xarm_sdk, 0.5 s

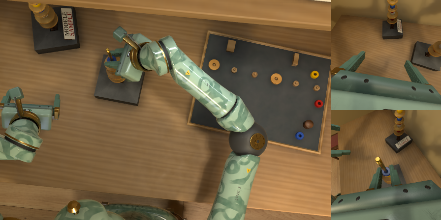R 627 53 228, 14 69 -71, 98 -20 0, 21. L 504 248 218, 64 24 -73, 8 -97 -24, 110. Base. Camera 323 -120 1154, 19 2 -98, 10 -100 0
right.set_servo_cartesian([626.8, 52.8, 228.2, -179.9, -44.9, 78.6])
right.set_gripper_position(165)
left.set_servo_cartesian([503.6, 248.4, 217.6, -161.6, -39.6, -7.2])
left.set_gripper_position(850)
base.move(0.0, 0.0, 0.0)

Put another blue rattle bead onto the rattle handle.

right.set_servo_cartesian([626.5, 53.0, 227.7, -179.9, -44.9, 78.6])
right.set_gripper_position(394)
